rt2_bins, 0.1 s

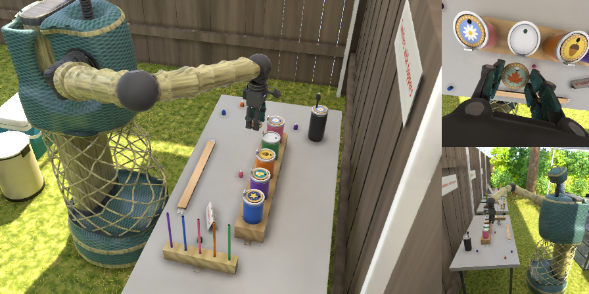R 738 -36 212, 0 0 -100, -6 -100 0, 51. Base. Camera 1065 -1313 1147, -27 73 -63, 94 34 -1

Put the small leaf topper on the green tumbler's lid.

0 142 127 127 128 128 132 153 128 128 128
